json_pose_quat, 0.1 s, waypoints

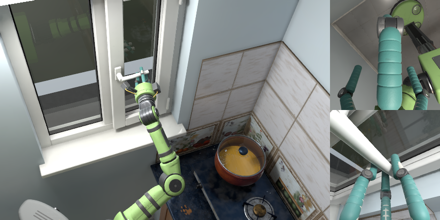R 580 -518 1600, 97 -22 -2, 2 0 100, 25. L 403 214 1440, 0 0 -100, 0 -100 0, 102. Camera -407 -132 2694, 55 -29 -78, -38 -92 7
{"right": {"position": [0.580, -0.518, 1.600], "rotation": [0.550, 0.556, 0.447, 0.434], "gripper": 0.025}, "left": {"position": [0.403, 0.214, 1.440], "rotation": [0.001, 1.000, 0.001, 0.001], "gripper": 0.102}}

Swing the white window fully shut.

{"right": {"position": [0.587, -0.518, 1.602], "rotation": [0.555, 0.555, 0.442, 0.435], "gripper": 0.000}, "left": {"position": [0.404, 0.214, 1.439], "rotation": [0.001, 1.000, 0.001, 0.000]}}
